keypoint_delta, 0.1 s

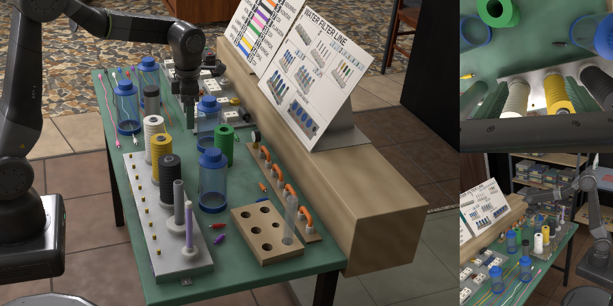R -95 749 1288, 0 100 0, 16 0 -99, 79. Base. Camera 957, 1 56 83, 100 -2 0

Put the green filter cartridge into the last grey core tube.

R541496530510499503491500501 B500500500
